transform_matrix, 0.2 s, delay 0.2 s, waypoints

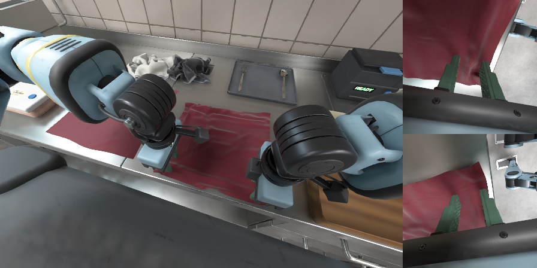R 329 -75 28, 0 1 -100, -100 -1 0, 32. L 332 151 26, 1 -1 -100, -100 0 -1, 32. Base. Head 17 54. Camera 193 22 392, 56 17 -81, 30 -95 0
right matrix: 0.015 -1.000 -0.002 0.329 -1.000 -0.015 0.011 -0.075 -0.011 0.002 -1.000 0.028; gripper: 0.032
left matrix: 0.004 -1.000 0.006 0.332 -1.000 -0.004 -0.005 0.151 0.005 -0.006 -1.000 0.026; gripper: 0.032
base: 0.000 0.000 0.000
head: 0.302 0.949

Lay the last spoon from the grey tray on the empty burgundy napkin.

right matrix: 0.016 -1.000 0.003 0.329 -1.000 -0.016 0.009 -0.075 -0.009 -0.004 -1.000 0.050
left matrix: 0.004 -1.000 0.008 0.332 -1.000 -0.004 -0.003 0.151 0.003 -0.008 -1.000 0.046
head: 0.299 0.950
